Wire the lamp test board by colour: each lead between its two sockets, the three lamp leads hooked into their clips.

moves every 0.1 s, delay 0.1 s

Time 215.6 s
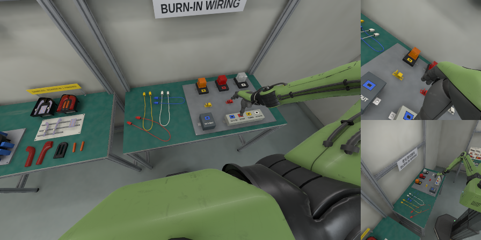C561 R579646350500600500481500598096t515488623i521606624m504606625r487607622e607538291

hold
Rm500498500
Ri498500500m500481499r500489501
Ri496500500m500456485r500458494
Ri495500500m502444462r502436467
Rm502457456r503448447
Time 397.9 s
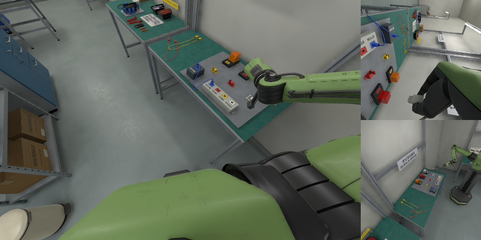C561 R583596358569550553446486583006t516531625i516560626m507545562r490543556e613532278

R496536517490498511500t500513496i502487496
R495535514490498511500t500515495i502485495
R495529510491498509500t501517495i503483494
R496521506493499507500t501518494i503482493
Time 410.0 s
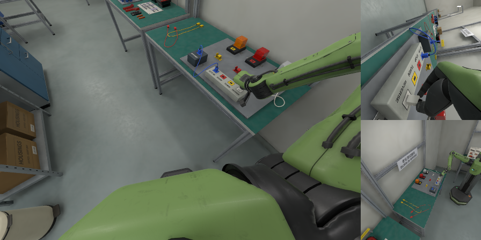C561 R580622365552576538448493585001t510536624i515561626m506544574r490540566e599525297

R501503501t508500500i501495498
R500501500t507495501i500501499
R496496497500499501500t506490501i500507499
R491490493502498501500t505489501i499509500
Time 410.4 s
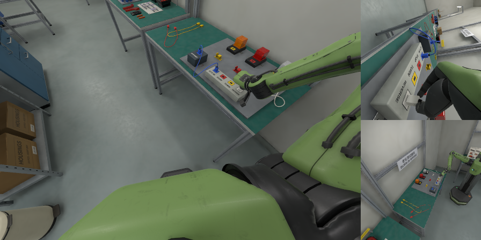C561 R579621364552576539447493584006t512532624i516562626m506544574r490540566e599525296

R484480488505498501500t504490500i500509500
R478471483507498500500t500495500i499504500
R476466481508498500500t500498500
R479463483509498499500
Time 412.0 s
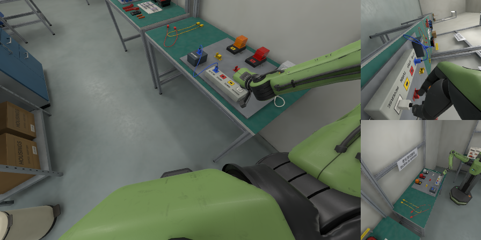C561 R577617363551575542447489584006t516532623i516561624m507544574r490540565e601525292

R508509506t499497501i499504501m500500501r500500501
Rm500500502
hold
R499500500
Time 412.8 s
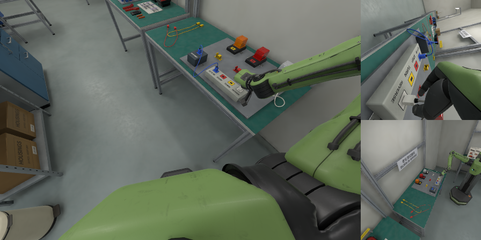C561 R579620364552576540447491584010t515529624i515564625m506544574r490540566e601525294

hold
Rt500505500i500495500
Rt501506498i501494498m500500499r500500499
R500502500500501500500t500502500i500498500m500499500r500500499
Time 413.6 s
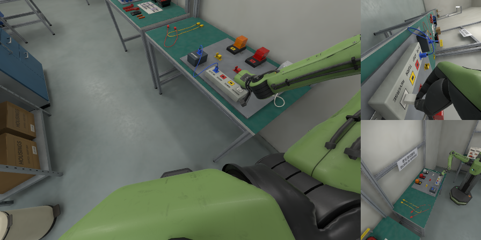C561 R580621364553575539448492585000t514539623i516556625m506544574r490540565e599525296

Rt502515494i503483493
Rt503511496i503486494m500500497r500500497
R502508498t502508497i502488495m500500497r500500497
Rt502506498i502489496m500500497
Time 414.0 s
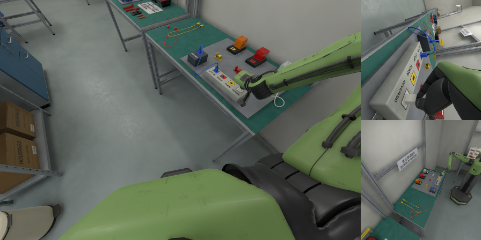C561 R580621365553575539449492585000t514542622i516557625m507544570r490540561e599525297

R502507499i502489497r500500498
R501504500t502500500i501495498m500499500r500500501
R499500499499499501500t502490502i500505500m500499503r500500504
R494493496501498501500t501483502i499512500m500499504r500500506
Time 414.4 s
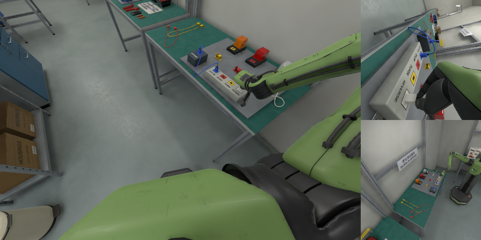C561 R579621364552576539448492585000t514540623i516557625m507543570r490540561e599525296

R488486491503498500500t501482502i499514501
R481476486506498500500m500500502
R476470482507498500500t500496500i500504500m500501502
R476465482509498499500
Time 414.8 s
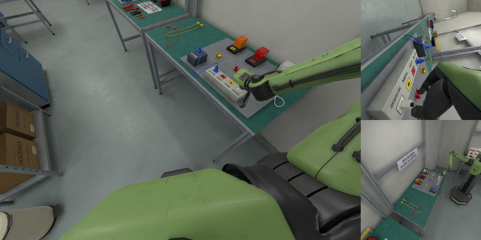C561 R572613359551573546446486583019t515523625i515570626m507543573r490540566e602524290

R481464485509498499500
R489476491506499499500
R496490497
hold
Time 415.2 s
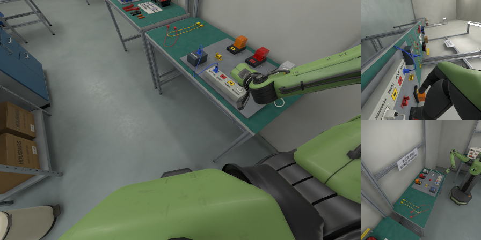C561 R567602356551568553444480580019t515523625i515570625m507544574r490540566e604522287

hold
hold
hold
R507495504503505505500
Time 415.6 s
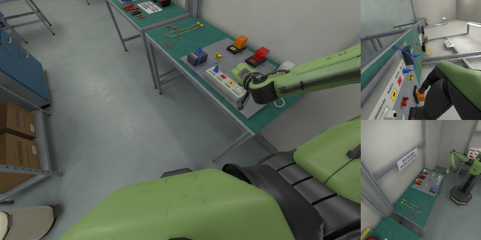C561 R567602356551568553444480580019t515523625i515570625m507544574r490540566e604522286

R515490509507510509500
R520487511509513511500
R520486510509513511500
R519487509509513511500
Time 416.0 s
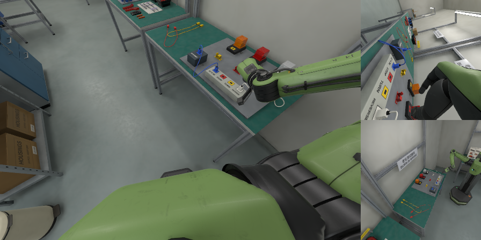C561 R574598359549570552461464585019t515523625i515570625m507544574r490540566e609526282

R520488509509513511500
R521490507509513511500
R523492506508513511500
R523495505508513511500
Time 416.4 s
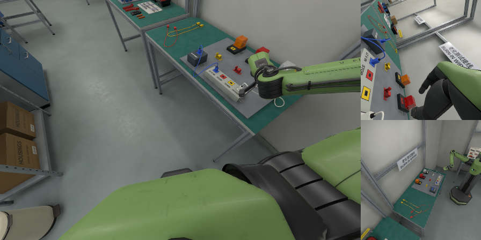C561 R582594362548571552484449585019t515523625i515570625m507544574r490540566e613531278

R524497504508513511500
R524499503508513511500
R525501502507513511500
R525503501507513511500
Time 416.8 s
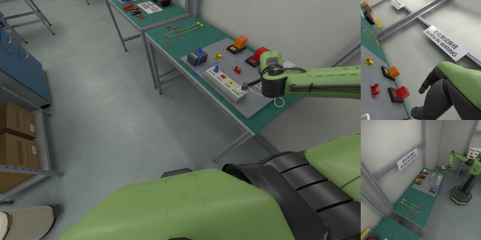C561 R592594364546573551508440579019t515523625i515570625m507544574r490540566e616537274

R526504500508513511500
R526505499508514511500
R526505498508514511500
R526506497508513511500
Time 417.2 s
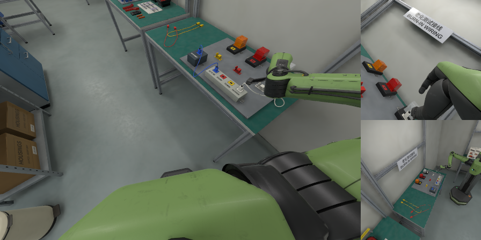C561 R603596364543574551532435568019t515523625i515570625m507544574r490540566e618544271

R527506497508513510500
R527507496508514510500
R526507495508514510500
R527507495509514510500
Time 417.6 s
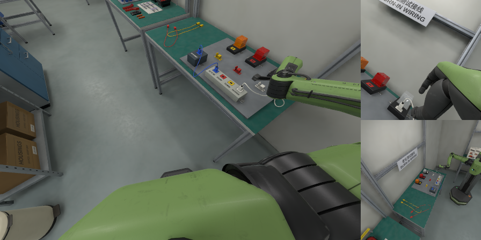C561 R614599362542575551554434552019t515523625i515570625m507544574r490540566e620553267

R525507495509513508500
R516504496506508505500
hold
R500500499
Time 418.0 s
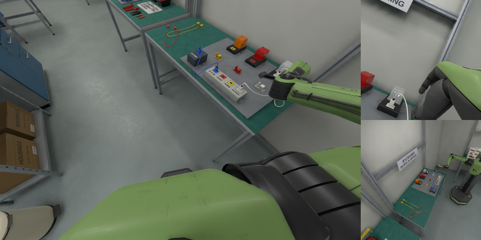C561 R621601361542574553565435539019t515523625i515570625m507544574r490540566e621556266

hold
hold
R500499500
R500494500e500497499
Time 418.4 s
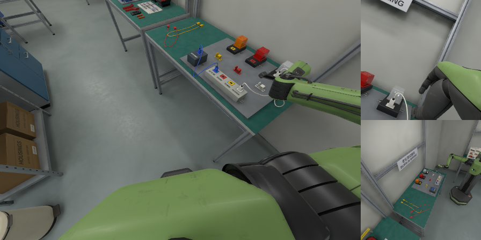C561 R621601361542574553565435540019t515523625i515570625m507544574r490540566e620555266

R500486500e500489499
R500479499500500500500e500482499
R500477499e500478500
R499481499e500478501
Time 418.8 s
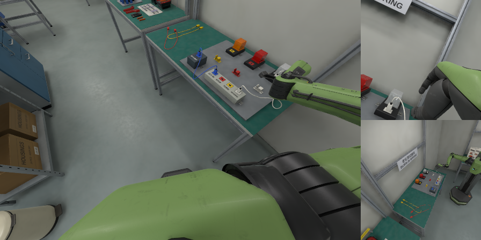C561 R621601361542574552565435540019t515523625i515570625m507544574r490540566e621557265

R500489500e500485501
Re500495500
hold
hold
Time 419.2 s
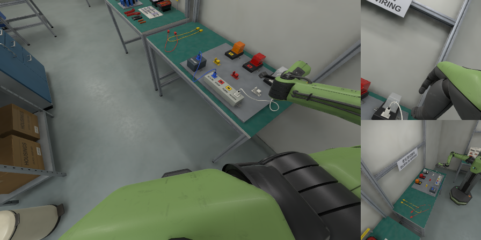C561 R621601361542574552565435540019t515523625i515570625m507544574r490540566e621556266

hold
hold
B502500501
B507500504
B514500508
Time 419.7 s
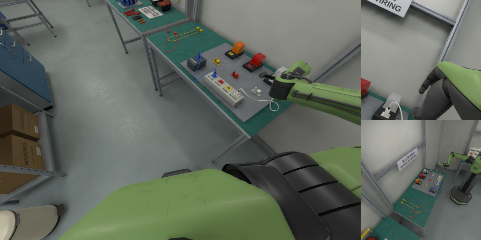C561 R621601361542574552565435540019t515523625i515570625m507544574r490540566e620556267

B521500513
B528500517
B535501521
R499500501 B541501525
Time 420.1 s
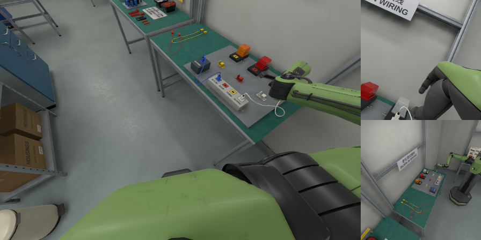C561 R621601361542574552565435540019t515523625i515570625m507544574r490540566e620556269

B547501528
B552501530
B557502534
B562502537
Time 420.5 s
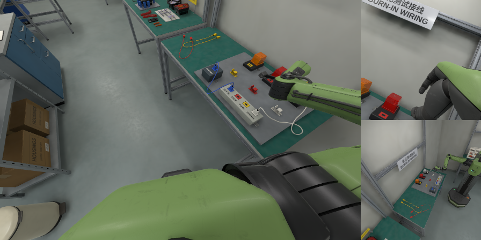C561 R621601361542574553565435540019t515523625i515570625m507544574r490540566e619556271

B566502538
B570502539
B572503543
B574503544
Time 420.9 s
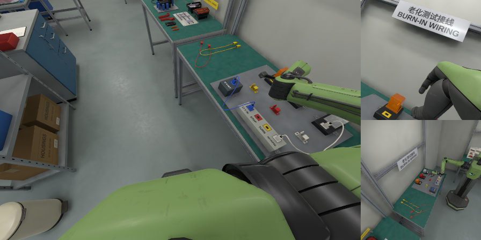C561 R621601361542574553565435540019t515523625i515570625m507544574r490540566e619556272

B576503544
R498499500500500500500 B578503544
B578504546
B578504546
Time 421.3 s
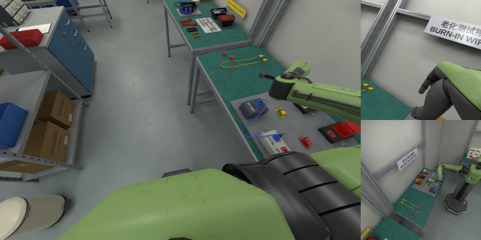C561 R621601361542574552565435540019t515523625i515570625m507544574r490540566e619556272

B576503543
B575503541
R500499499 B573503542
B570503541
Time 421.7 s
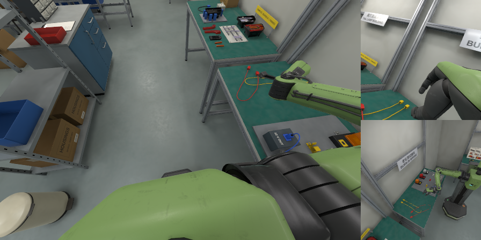C561 R621601361542574553565435540019t515523625i515570625m507544574r490540566e619556271

B567503538
B563503536
B559502533
B554502530
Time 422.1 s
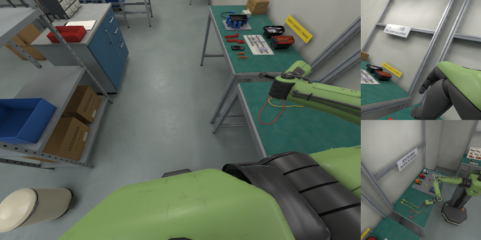C561 R621601361542574552565435540019t515523625i515570625m507544574r490540566e620556269

B549502527
B542502525
B536501520
R500499498 B530501516
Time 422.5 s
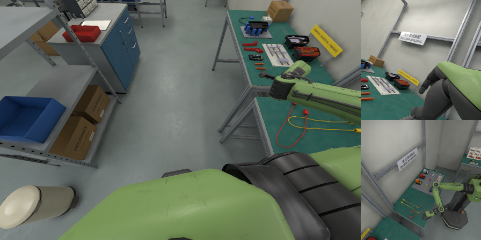C561 R621601361542574552565435540019t515523625i515570625m507544574r490540566e620556267

B524501512
B517501509
B510501505
hold
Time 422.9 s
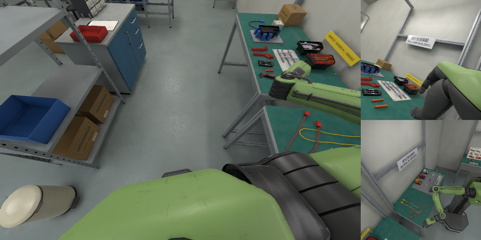C561 R621601361542574552565435540019t515523625i515570625m507544574r490540566e621556265

hold
hold
R500500500
hold
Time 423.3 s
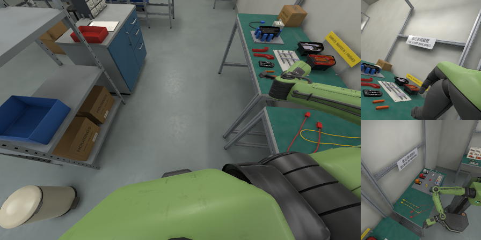C561 R621601361542574552565435540019t515523625i515570625m507544574r490540566e620556266

R500500500
hold
hold
R510506495503506503500 B500500500
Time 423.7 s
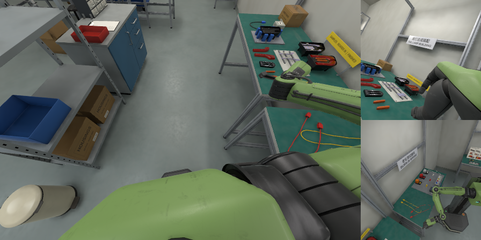C561 R621601361542574552565435540019t515523625i515570625m507544574r490540566e621556266

R521513490506511506500
R527517487508515508500
R526516486508515508500
R525515485508515508500
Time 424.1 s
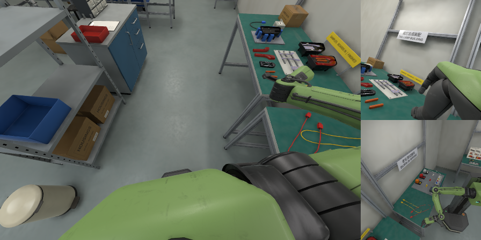C561 R629606357543574552575439524019t515523625i515570625m507544574r490540566e621562263

R525516484509515507500
R524516484509515506500
R524516483509514506500
R523516483509515506500
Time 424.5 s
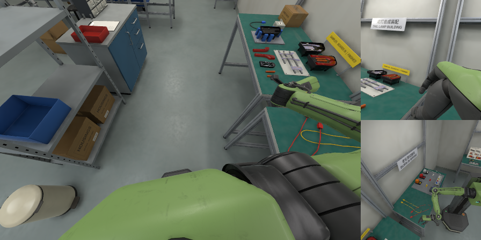C561 R639612351547572552584445500019t515523625i515570625m507544574r490540566e621568260

R522516482509515506500
R520516481509515505500
R520516481510514505500
R519517481510514504500
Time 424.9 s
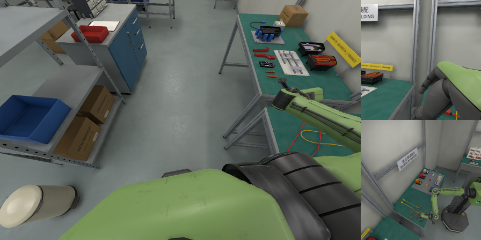C561 R648618344551569551585453478019t515523625i515570625m507544574r490540566e620574258

R518517480510515504500
R517518480510515504500
R515519480510515504500
R513521480510515504500
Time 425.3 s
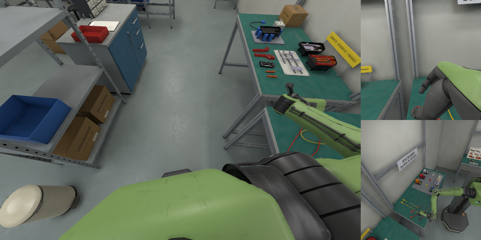C561 R656626335558565549580464452019t515523625i515570625m507544574r490540566e618582255

R511522482510514505500
R508523486510513505500
R506523489510511506500
R503520493508509505500
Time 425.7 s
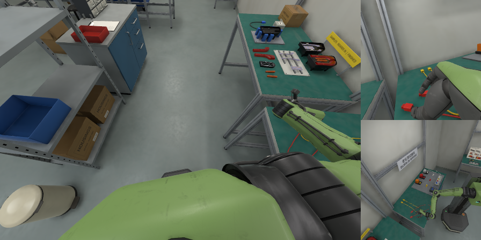C561 R661635328563562547571478433019t515523625i515570625m507544574r490540566e615591254

R502517496505506504500
R500510498503503503500
hold
R500500500
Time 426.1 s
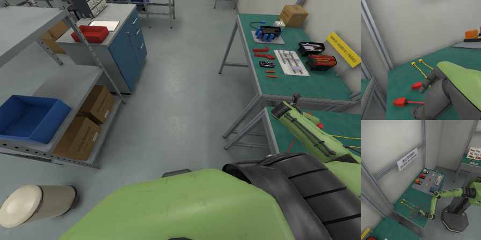C561 R662641327563562546567486427019t515523625i515570625m507544574r490540566e613594254

hold
R503500501
R516502508498498501500
R531504515497497503500
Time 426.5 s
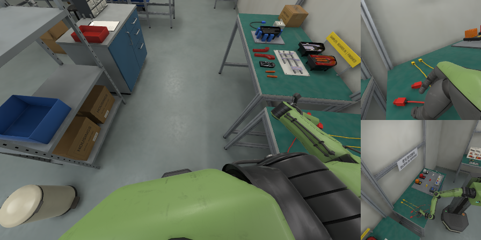C561 R664642328562563547568486428019t515523625i515570625m507544574r490540566e613595255

R537507517497496504500
R533511516499496505500
R522514512500497506500
R512515508501498505500
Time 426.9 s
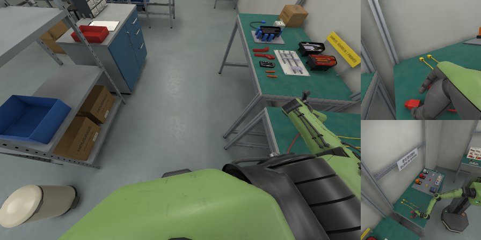C561 R676645334556568548572489431019t515523625i515570625m507544574r490540566e610596260

R504510504501498503500
R501504501500499501500
R500501500
R500501500t498499500
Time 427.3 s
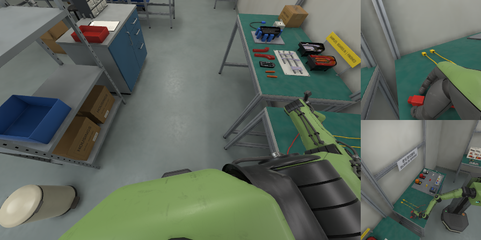C561 R678649336553569549573492432018t516524624i515570625m507544574r490540566e609598263

hold
R500502499
R500503499t497498500
R500503499500500500500
R501503499t496498500
Rt495497500
hold
Rt496501500i499496500
Rt498503500
